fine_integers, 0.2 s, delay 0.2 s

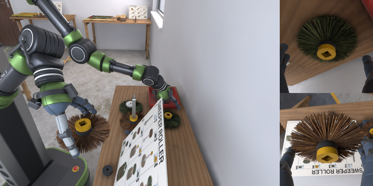R 561 -140 273, 35 13 -93, -34 94 0, 126, tips 0 -76 145, 12 76 146, -12 75 146. L 739 291 44, 31 -21 -93, 56 83 -1, 126, tips 0 85 139, 12 -84 141, -12 -84 141. Base. Camera 802 -397 601, -26 80 -54, 94 33 3
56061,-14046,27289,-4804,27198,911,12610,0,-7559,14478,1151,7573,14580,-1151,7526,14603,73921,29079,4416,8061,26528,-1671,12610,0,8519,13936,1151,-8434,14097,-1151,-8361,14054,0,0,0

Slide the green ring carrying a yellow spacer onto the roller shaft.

56052,-14043,27315,-4803,27199,916,11911,0,-5683,15094,1151,6267,15021,-1151,5891,15118,73979,29124,1673,8060,26527,-1653,12610,0,7319,14536,1151,-6934,14697,-1151,-7361,14654,10,7,1
